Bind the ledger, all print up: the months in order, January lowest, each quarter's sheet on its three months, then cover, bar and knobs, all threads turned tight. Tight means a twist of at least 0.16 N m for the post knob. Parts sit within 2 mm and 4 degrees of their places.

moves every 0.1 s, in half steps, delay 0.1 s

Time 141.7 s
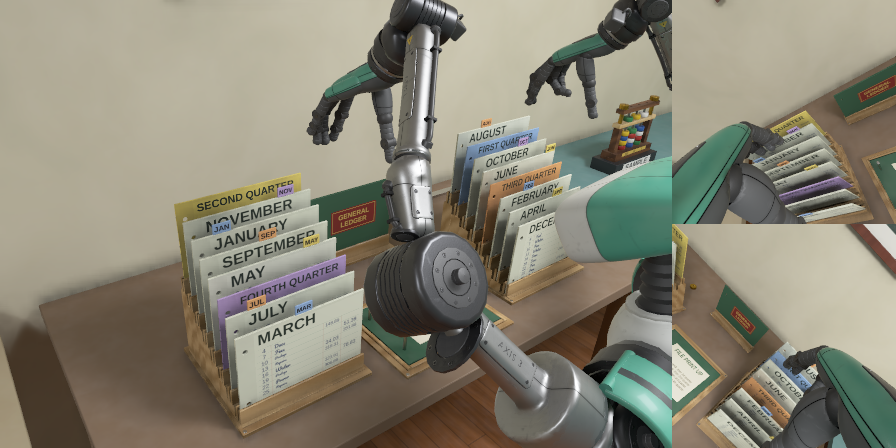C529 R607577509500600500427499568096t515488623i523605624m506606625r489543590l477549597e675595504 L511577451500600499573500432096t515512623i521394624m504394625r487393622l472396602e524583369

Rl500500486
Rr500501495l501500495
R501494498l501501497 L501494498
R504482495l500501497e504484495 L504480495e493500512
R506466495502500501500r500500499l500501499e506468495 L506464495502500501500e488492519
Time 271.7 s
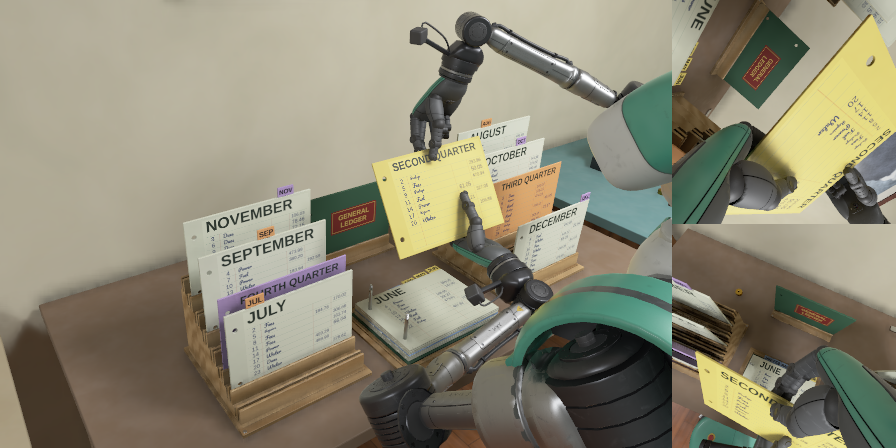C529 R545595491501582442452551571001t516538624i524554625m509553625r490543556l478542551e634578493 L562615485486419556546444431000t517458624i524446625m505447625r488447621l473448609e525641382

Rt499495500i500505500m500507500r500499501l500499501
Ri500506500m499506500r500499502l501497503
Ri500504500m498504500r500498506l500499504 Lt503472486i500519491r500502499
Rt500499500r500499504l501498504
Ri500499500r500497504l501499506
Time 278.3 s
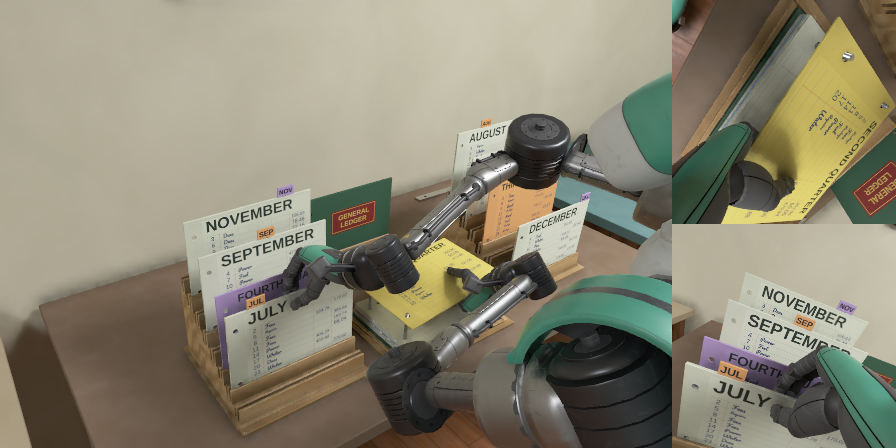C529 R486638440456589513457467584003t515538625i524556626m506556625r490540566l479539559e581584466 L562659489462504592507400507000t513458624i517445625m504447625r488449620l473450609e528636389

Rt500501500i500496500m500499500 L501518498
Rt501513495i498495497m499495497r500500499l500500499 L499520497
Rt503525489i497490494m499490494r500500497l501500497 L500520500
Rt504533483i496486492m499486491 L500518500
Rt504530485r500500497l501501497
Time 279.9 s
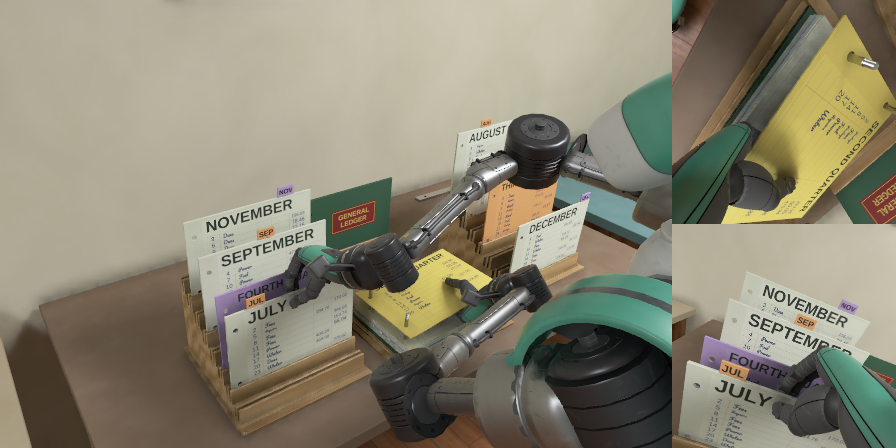C529 R486638440457589512456467584000t514541624i521554625m505554625r490541557l478541552e582584466 L562665489462504592507400507000t515458624i520445625m505447625r488449620l473450609e528638387

L498498499504500493500t501486495i500510497m500503499r500501500
L498496499512500484500t499500500i500501500m500501500r500501500
L498494499516500475500t500501500i500499500m500499500r500499500l500499500
L498492499520500472500t500501499i500499499m500498499r500498500l500498500
R501490503e499488497 L502490501515500481500t500501499i500498499m500498499r500497500l500497500
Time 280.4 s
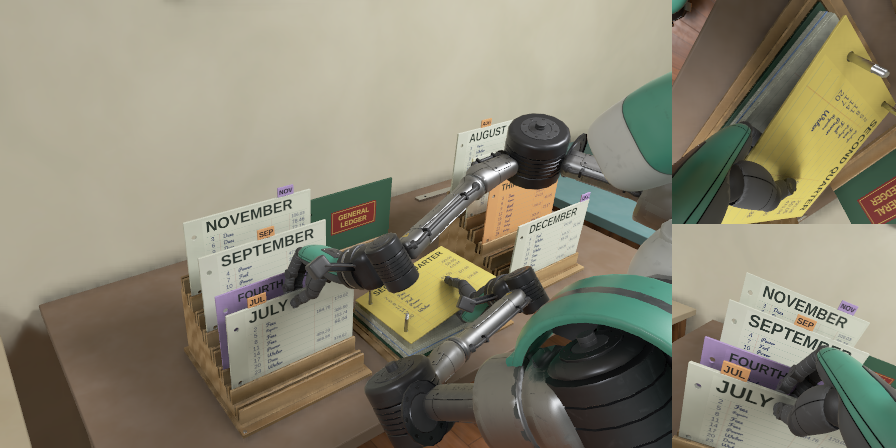C529 R486638440457589512456467584000t513541624i520554625m501554625r490542556l478542551e582584466 L562664489462502593496400500000t515460624i520443626m505446625r488449620l473450609e527640384

R501470503 L508492507506498497500t500502500i500497500m500497500r500497500l500496500
R502440505495498497500 L514494512499496511500t500510500i500492500m500492500r500489501l499491500
R505414507486494492500 L517494514497496517500t500515500i500487500m500487500r500486501l499484501
R518404517481492489500e538456530 L519492515496494519500t500514500i500485499m500488500l499486501
R541408530484494488500t504529485m504487493r500501500 L521492516496494519500i500490500r499491501l500490500
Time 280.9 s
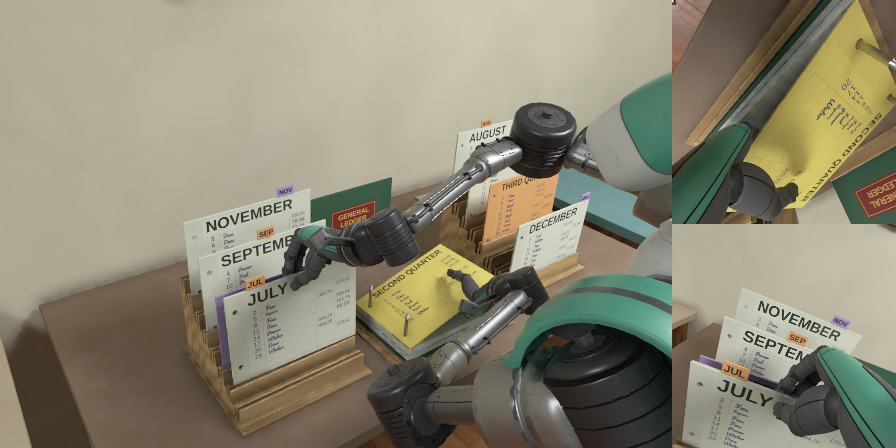C529 R486628441459591508454472584000t514541624i520555625m501553624r490542556l478542551e584579468 L564662491460497592495400495018t515469624i520434625m505437625r488438621l473439609e529640385

R561422543489494491500 L531492522498498515500i501497500l500493500
R574434553492496493500 L542494531501504507500t500502501i501503501
R581442557495498497500t501529485e585476552 L552496529503508499500m499499500l500497500
R582444558495498497500 L558498519502510497500
R581446557496498495500 L561500489500508496500
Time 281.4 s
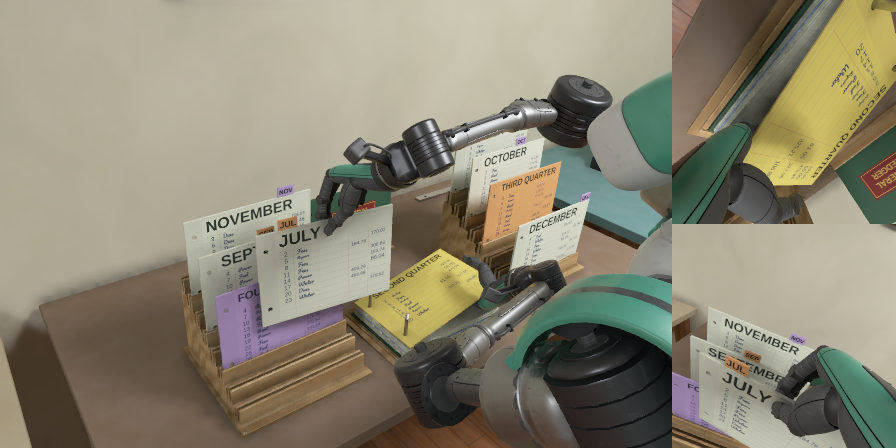C529 R501608452464593497449483584000t515541624i521554625m507553624r490543556l478542551e602571481 L573661497461494592504400495035t515478625i521427626m504429625r487429622l473427609e538638393

R581444557496498495500 L562500455496506495500
R582444555496498495500e590492528 L562502427495504497500i499502499e521536471
R582444555496500495500e591492521 L562504413e533554454
R582444555496500495500e590496516 L544496426504500505500e533554450
R582446558494498494500e587504512 L507482458516498512500e514538459
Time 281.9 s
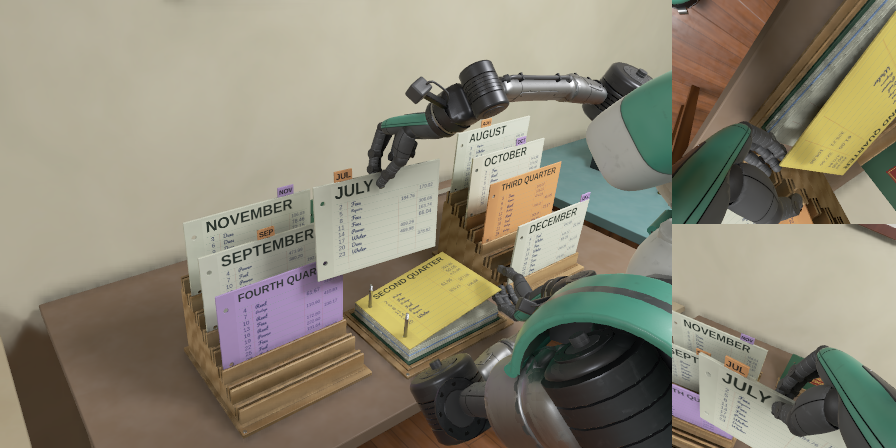C529 R520596465467594493447487584000t515541624i521554625m507553624r490543556l478542551e625569489 L587661488465497594501400497034t515478625i521429625m504429625r487429622l473426609e544645389

R574458560487498490500e573508509 L477470487524498518500e497522469
R558478560479498484500e552512506 L465466497529498521500i500499500e489518471
R537500553472498480500e526512503 L462464495531498522500e486516472
R522514542469498478500t500529486 L462468490531496522500e484516468
R513522535467498477500 L461470487531496522500e479510472
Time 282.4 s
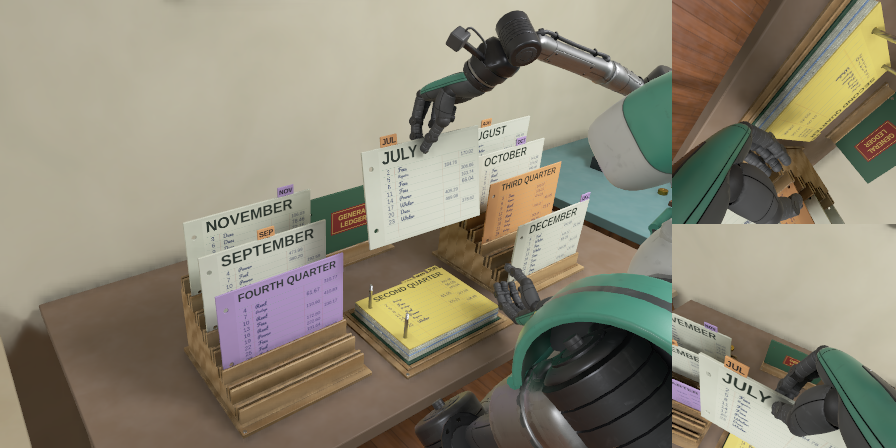C529 R540586480476595479445505584000t515541624i521554625m507553624r490543556l478542551e641571492 L585653479466473590515404477034t515478625i521429625m504429625r487429622l473426609e544652380

R509526533467500477500 L461474487531498522500e469502478
R509528533469500478500 L461476487528498523500
R509526533469500478500 L462478486528498523500
R508522530472500480500 L462476486531498522500
R508518523478500483500 L462476486531498522500
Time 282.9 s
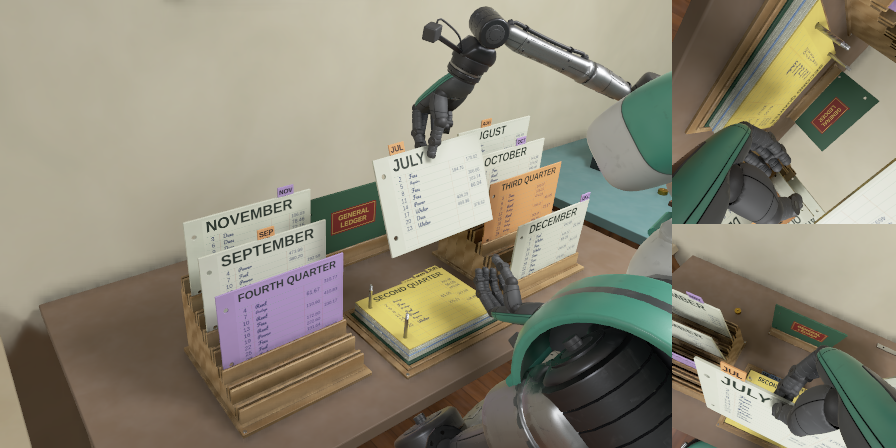C529 R543593488495588452449539577000t514540624i521553625m507553624r490543556l478542551e638574493 L575645476472445579534418454034t515478625i521429625m504429625r487429622l473426609e536652375

R504512514485498489500 L459476486529498521500
L462478486529498521500
L466478488526498519500
Rt501531485i500487494 L474482490521500516500
R502498501 L482488495513500510500
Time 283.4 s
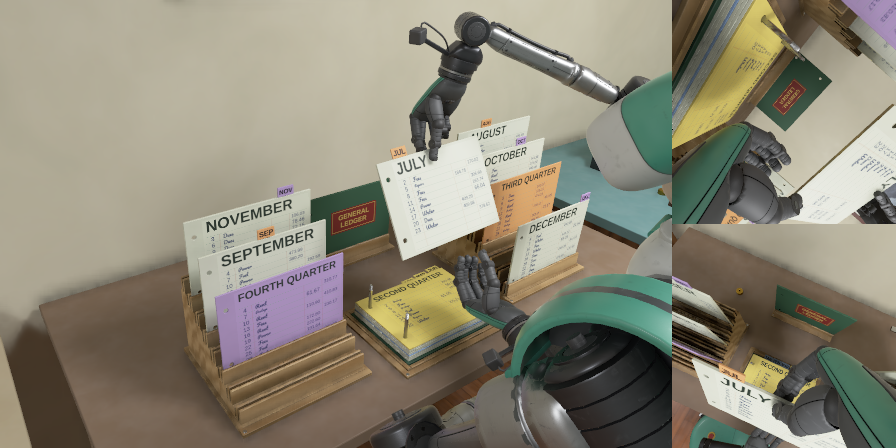C529 R544595491502581442452552571000t514540624i521553625m507553624r490543556l478542551e634575493 L566639472484422561548440436034t515478625i521429625m504429625r487429622l473426609e528649373

L492494498507500504500
Rt501531484i498492496 L498498499
hold
hold
L486482529506494510500t500493499i500503500m500504500r500506500l500505500
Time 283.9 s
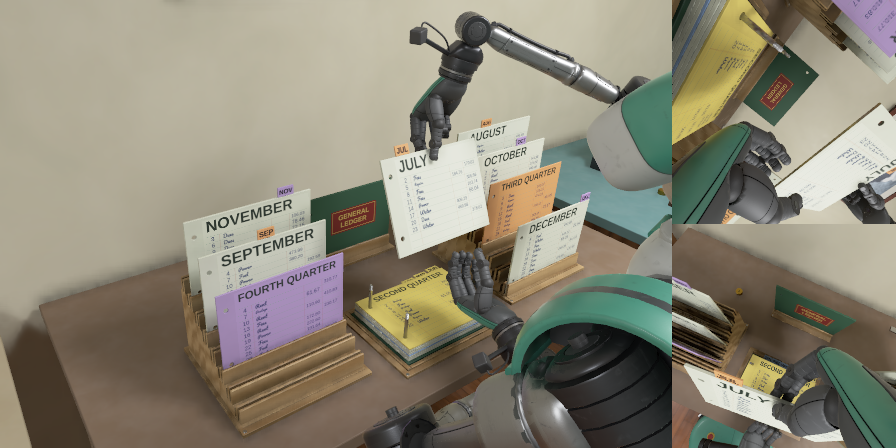C529 R545595491502582442452551571000t514540624i524552624m507553624r490543556l478542551e634575493 L564637471487418556550446432034t515478625i521429625m504429625r487429622l473426609e526648373

L476462560513490519500
L475436573514490519500t500494500i500503501m500504501r500506500l500505500e511466559
L481424567509492512500t500497500i500503500m500504500r500506500l500505500e505462553
L489422553505496507500t500497500i500504500m500505500r500506500l500505500
L493436537t500496500i501505500m500506500r500506500l500505500
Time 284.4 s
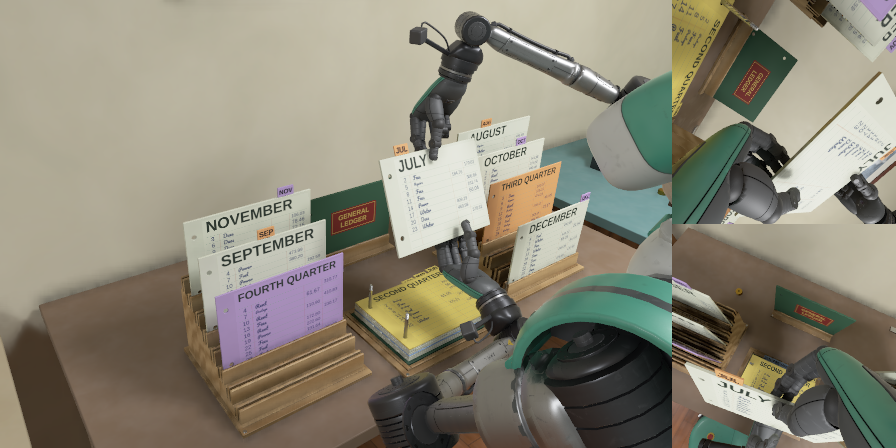C529 R545595491502582442452551571000t514540624i524552624m507554624r490543556l478542551e634575493 L560626483494412548560459432023t515471624i520432625m504433626r487436622l473432609e528642383

Rt502530485m498485492 L496462519i501504500m500505500r500506500l500505500
L499484506t500496500i500505500m500505500r500506500l500505500
Lt500496500i500505500m500506500r500506499l500505500
Ri498490496m501487493 Lt500496500i500505500m500505500r500505499l500506500
Lt500495500i500505500m500506500l500506500
